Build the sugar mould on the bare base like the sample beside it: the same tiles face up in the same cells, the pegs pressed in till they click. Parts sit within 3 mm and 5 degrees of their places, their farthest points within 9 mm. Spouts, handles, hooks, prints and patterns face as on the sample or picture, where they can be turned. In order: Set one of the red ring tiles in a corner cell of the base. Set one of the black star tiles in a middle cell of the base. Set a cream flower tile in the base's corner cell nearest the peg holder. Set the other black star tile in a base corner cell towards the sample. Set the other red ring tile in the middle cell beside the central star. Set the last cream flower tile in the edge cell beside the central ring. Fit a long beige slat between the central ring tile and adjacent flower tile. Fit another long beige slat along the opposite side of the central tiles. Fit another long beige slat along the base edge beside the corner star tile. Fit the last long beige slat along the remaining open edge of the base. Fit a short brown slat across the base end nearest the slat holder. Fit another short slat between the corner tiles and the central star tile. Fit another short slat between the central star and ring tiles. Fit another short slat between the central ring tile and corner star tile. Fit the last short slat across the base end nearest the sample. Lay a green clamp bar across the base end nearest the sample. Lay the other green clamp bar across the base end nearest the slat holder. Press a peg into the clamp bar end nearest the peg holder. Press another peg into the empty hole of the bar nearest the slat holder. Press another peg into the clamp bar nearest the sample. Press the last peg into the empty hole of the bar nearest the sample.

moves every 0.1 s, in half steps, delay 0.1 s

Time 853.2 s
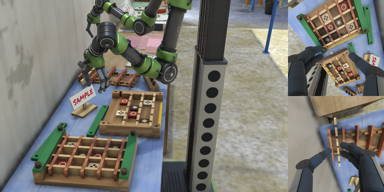C527 R417658776500600500597500476019t500482645i512517647m488518647e502626723 L452637541497600498421499562059t500539646i512462647m488462647e523633573

hold
R496524497
R498564498
R504604501
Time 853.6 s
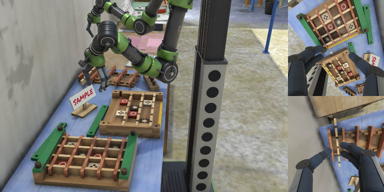C527 R417659777500600500597500476019t500482645i512517647m488518647e502625723 L452637542497600498421499562059t500539646i512462647m488462647e523633573

R507626504
R507638504
R505640503
R504630501
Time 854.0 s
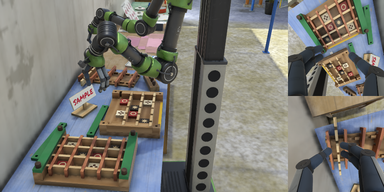C527 R417680777500600500597500476019t500482645i512517647m488518647e504627721 L452637541497600498421499562059t500539646i512462647m488462647e523633573

R504614501
R504590501
R504564501
R504534501
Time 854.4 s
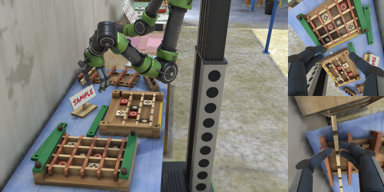C527 R418701777500600500597500476019t500482645i512517647m488518647e502626723 L452637541497600498421499562059t500539646i512462647m488462647e523633573

R504514499500498500500
hold
hold
hold
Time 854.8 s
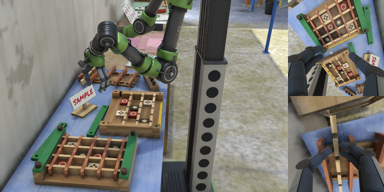C527 R418706777500600500597500476019t500482645i512517647m488518647e501625724 L452637541497600498421499562059t500539646i512462647m488462647e523633573

hold
R498508498
R499518496
R499526496
R500524498
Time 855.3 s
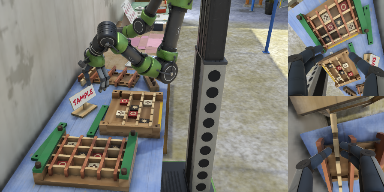C527 R417708777500600500597500476019t500482645i512517647m488518647e501625724 L452637541497600498421499562059t500539646i512462647m488462647e523633573

R502516498
hold
hold
hold
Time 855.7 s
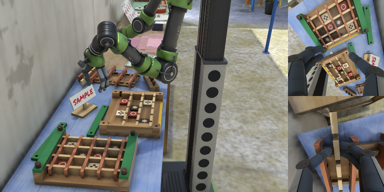C527 R417711777500600500597500476019t500482645i512517647m488518647e499624725 L452637541497600498421499562059t500539646i512462647m488462647e523633573

hold
R502502500t500503501i500495500m500495500
Rt500504501m500494500
Rt500505500i500494500m500494500
Rt500506500i500494500m500494500
Rt500501500i500497500m500499500
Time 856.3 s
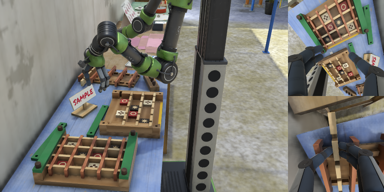C527 R417711777500600500597500476011t500485646i512513647m488513647e499624725 L452637541497600498421499562059t500539646i512462647m488462647e523633573

Rt500513494i500491496m500489495
R502500498t500524486i500482490m500480490
Rt500532479i500475486m500474485
Rt500530481m500474486
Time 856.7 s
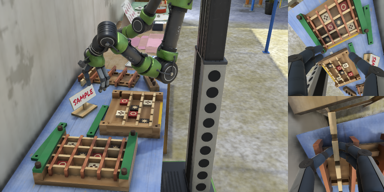C527 R417712777500600500597500476007t500488645i512512646m488512647e499624725 L452637541497600498421499562059t500539646i512462647m488462647e523633573

R500496500t500529482i500475487
R500484500498502502500i500474487m500473486
R500468500
R502450500493500503500
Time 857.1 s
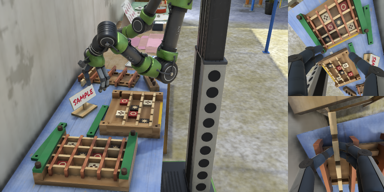C527 R417711777500600499597500476006t500489644i512512646m488512647e499624725 L452637541497600498421499562059t500539646i512462647m488462647e523633573

R502440500491500502500
R502442500491500502500
R502452500491500502500
R502468498
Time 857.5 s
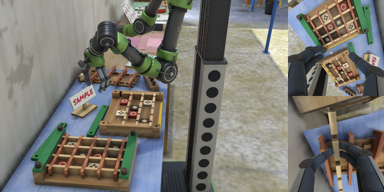C527 R417701777499600495597500476006t500489644i512512646m488512647e502625724 L452637541497600498421499562059t500539646i512462647m488462647e523633573

hold
hold
hold
R504482491500496500500
R509466477500488500500
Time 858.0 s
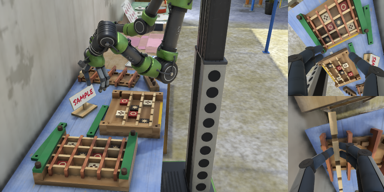C527 R417698777498600493597500476006t500489644i512512646m488512647e502625724 L452637541497600498421499562059t500539646i512462647m488462647e523633573

R514456448500472500500t500528483i500474486
R522456421500458500500
R528462398500446500500
R531468384500440500500
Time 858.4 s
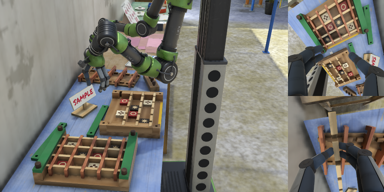C527 R419692769499600493599500490006t500489644i512512646m488512647e506628720 L452637542497600498421499562059t500539646i512462647m488462647e523633573

R533472376498436498500
R533474374498434498500
R533474376498432498500
R533474376500432498500
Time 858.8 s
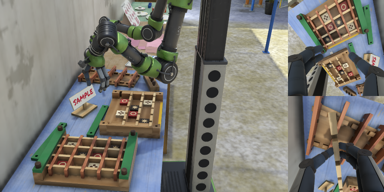C527 R424687748502600495596499527006t500489644i512512646m488512647e514632711 L452637541497600498421499562059t500539646i512462647m488462647e523633573

R533474374500432500500
R533474374500434500500
R533474374498434498500
R533474374498434498500t500528484m500472485
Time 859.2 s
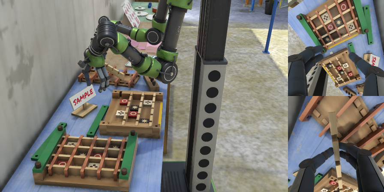C527 R430683726504600498577498564006t500489644i512512646m488512647e520634704 L452637541497600498421499562059t500539646i512462647m488462647e523633573

R533474374500432498500
R533474374500432500500
R533474376500432500500
R533474374500434500500
